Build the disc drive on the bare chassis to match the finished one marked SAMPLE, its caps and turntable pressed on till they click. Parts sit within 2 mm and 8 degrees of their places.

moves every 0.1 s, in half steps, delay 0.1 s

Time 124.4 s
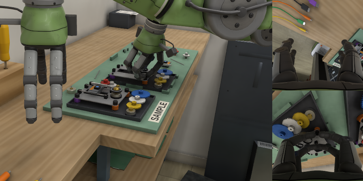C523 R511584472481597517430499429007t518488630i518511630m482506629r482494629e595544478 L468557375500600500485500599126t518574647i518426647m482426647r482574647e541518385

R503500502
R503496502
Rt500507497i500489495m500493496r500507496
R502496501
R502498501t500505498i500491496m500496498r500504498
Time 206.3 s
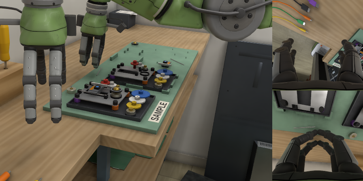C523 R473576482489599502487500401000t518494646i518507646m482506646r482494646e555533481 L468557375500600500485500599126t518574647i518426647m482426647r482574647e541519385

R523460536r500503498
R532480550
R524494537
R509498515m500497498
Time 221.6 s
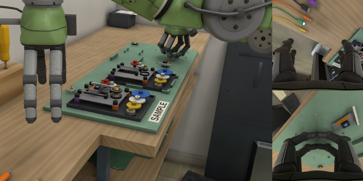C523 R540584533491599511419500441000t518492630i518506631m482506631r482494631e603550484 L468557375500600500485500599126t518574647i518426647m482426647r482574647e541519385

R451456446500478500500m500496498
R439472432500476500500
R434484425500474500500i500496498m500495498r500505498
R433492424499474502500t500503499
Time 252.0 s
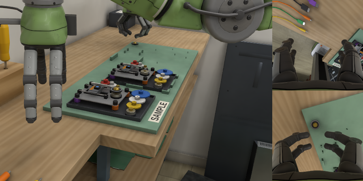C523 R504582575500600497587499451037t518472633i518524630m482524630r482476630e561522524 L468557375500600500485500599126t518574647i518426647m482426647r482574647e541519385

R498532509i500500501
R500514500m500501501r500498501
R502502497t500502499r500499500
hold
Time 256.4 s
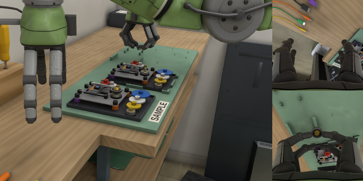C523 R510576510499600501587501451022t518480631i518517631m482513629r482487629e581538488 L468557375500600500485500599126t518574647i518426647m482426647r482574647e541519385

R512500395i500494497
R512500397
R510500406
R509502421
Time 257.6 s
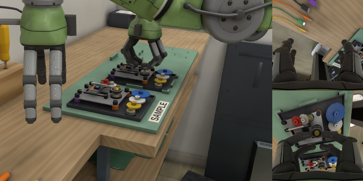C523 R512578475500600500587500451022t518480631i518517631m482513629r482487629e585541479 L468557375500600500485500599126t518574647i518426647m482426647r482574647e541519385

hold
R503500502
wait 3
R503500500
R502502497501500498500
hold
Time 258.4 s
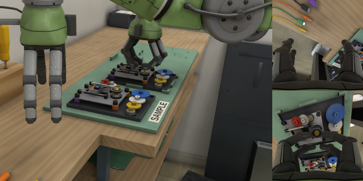C523 R512579476500600500587500451022t518480631i518517631m482513629r482487629e585541479 L468557375500600500485500599126t518574647i518426647m482426647r482574647e541519385

hold
R502500501
R502502501e501496498
R503504500e501498498
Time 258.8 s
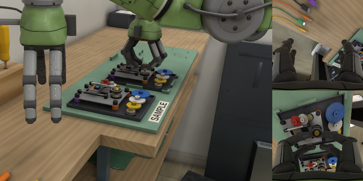C523 R512579475501600501587500451022t518480631i518517631m482513629r482487629e585540479 L468557375500600500485500599126t518574647i518426647m482426647r482574647e541519385

R504506501e501502498
R503508502e501504498
R502506501e500502500
hold
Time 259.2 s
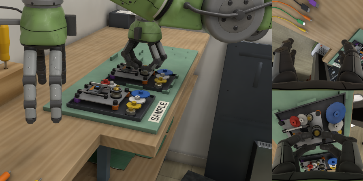C523 R512581475501600501587500451022t518480631i518517631m482513629r482487629e585541479 L468557375500600500485500599126t518574647i518426647m482426647r482574647e541519385

hold
hold
R502502501t500505497i500492496m500497499r500503499
R502506501t500506497i500491496
R503510502
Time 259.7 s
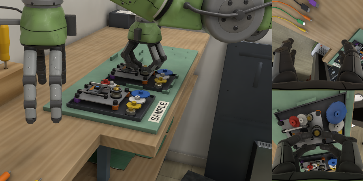C523 R512581475501600501587500451022t518480631i518517631m482511628r482488628e585541479 L468557375500600500485500599126t518574647i518426647m482426647r482574647e541519385

R502512501
Rt500505498i500492497
R504508501
R504504501i500491497
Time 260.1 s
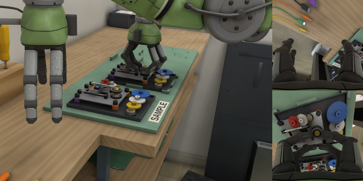C523 R512582475500600501587500451022t518480630i518518630m482510628r482490628e585541479 L469557375500600500485500599126t518574647i518426647m482426647r482574647e541519385

R504498501
R504496501
Rt500504499i500494498
Rt500501499i500498499
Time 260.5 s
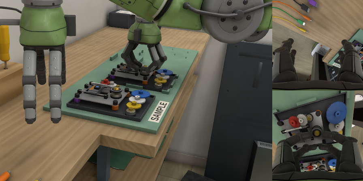C523 R512581475501600501587500451022t518480631i518517631m482510628r482490628e586541479 L468557375500600500485500599126t518574647i518426647m482426647r482574647e541519385

Rt500500499i500501499m500501500r500499500
R502498501t500499499i500502499m500502500r500498500
Rt500498500i500503500m500503500r500497500
Rt500497500i500504500m500503500r500497500
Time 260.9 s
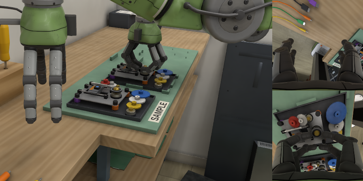C523 R512581475501600500587500451023t518479630i518518630m482511628r482489628e586541479 L468557375500600500485500599126t518574647i518426647m482426647r482574647e541519385

Rt500496500i500505500m500510501r500491501
Rt500498500i500503500m500510502r500491502
Rr500492502
Rt500501501m500504502r500495502
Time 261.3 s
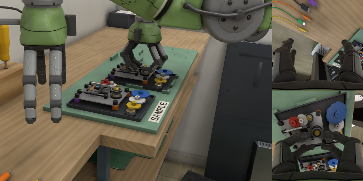C523 R512581475501600500587500451031t518476630i518523630m482520629r482481629e586541479 L468557375500600500485500599126t518574647i518426647m482426647r482574647e541519385

Rt500501500m500502501
hold
hold
hold
R503476500t500495500i500506500m500506500r500494500
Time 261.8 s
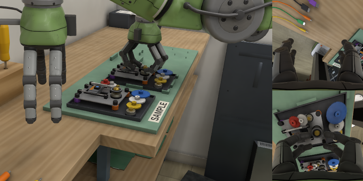C523 R512581475501600500587500451030t518477630i518523630m482522630r482477630e586541479 L468557375500600500485500599126t518574647i518426647m482426647r482574647e541519385

R505452504t500490502i500511502m500511502r500489502
R511438521t500487507i500516510m500516510r500484510
R518436545t500484515i500517516m500517516r500483516
R526450567t500483514i500518513m500519513r500482513
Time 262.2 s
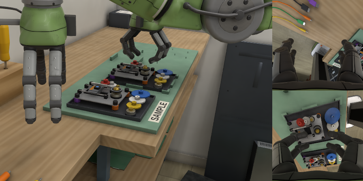C523 R514569480500600500587500451060t518463638i518539640m482539640r482461640e586534480 L468557375500600500485500599126t518574647i518426647m482426647r482574647e541519385

R533470584t500486508i500514507m500515507r500486507
R535486591
R535496594
R535500594t500497500i500502500m500501500
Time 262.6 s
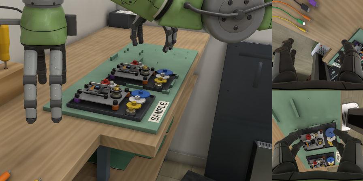C523 R521565499500600500587500451087t518449646i518552647m482553647r482448647e592529484 L468557375500600500485500599126t518574647i518426647m482426647r482574647e541519385

R536500593
R536500593
R535500591
R533500587502500501500
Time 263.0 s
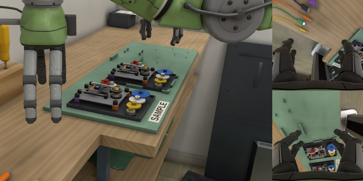C523 R529565519500600500587500451090t518447647i518553647m482553647r482448647e594528487 L468557375500600500485500599126t518574647i518426647m482426647r482574647e541519385

R529500579
R526500564
R520500546
R510498526
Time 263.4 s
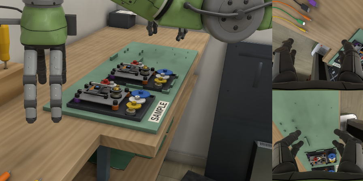C523 R534565533499600500587500451090t518447647i518553647m482553647r482448647e594528491 L468557375500600500485500599126t518574647i518426647m482426647r482574647e541519385

R504498508
hold
hold
R503500500
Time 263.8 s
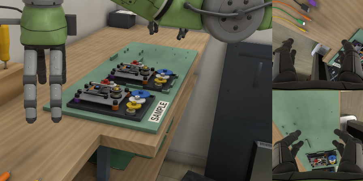C523 R535565534499600500587501451090t518447647i518553647m482553647r482448647e593527491 L468557375500600500485500599126t518574647i518426647m482426647r482574647e541519385

hold
hold
hold
hold
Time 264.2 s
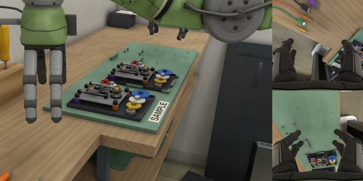C523 R535565535500600500587501451090t518447647i518553647m482553647r482448647e594528491 L468557375500600500485500599126t518574647i518426647m482426647r482574647e541519385

hold
hold
hold
hold
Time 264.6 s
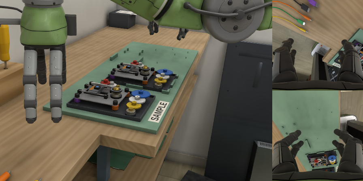C523 R535565534500600500587501451090t518447647i518553647m482553647r482448647e594528491 L468557375500600500485500599126t518574647i518426647m482426647r482574647e541519385

done
